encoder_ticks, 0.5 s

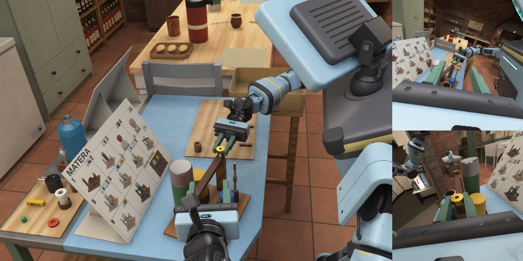R joints 78 59 -72 114 -32 26 -83, 467 -96 185, 19 97 -16, 98 -19 0, 26. L joints 43 51 17 117 -49 75 -36, 407 281 384, 20 -98 -7, -98 -21 5, 57. Torso joints 431. Base. Camera 254 812 909, 25 -78 -57, -96 -25 -8
2931,2719,1232,3340,1684,2347,1101,26,2532,2629,2245,3375,1485,2903,1639,57,431,0,0,2048

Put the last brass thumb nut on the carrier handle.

2925,2715,1233,3337,1683,2347,1096,16,2532,2629,2246,3376,1485,2903,1639,57,431,0,0,2048
